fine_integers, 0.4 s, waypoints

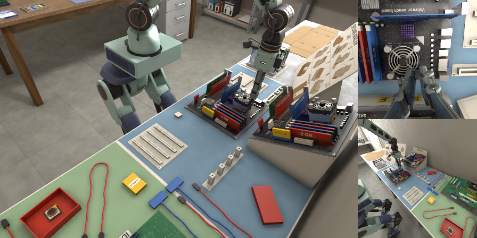R 503 135 95, 0 1 -100, -23 97 0, 10. Base. Camera 771 -612 630, -47 55 -69, 73 68 5
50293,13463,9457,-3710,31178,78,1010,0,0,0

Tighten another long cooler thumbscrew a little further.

50405,13561,9455,10962,29410,57,25,1,17,0
